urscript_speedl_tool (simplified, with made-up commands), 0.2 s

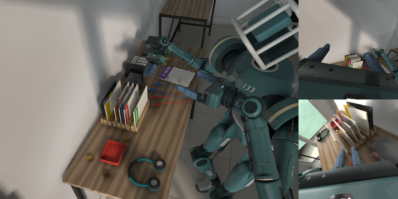R -24 947 1151, -45 54 -71, -71 27 65, 20. L 128 555 630, -77 7 63, 63 17 76, 110. Base. Camera 1112, -1 71 70, 100 2 0

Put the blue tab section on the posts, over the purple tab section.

right: speedl(in_tool([0.103, 0.058, 0.109, 0.41, -0.17, -0.89]), a=5)
right: rq_move(210)
left: speedl(in_tool([0.000, 0.000, 0.000, 0.00, 0.00, 0.00]), a=5)
left: rq_move(0)
set_base([0.000, 0.000, 0.00])
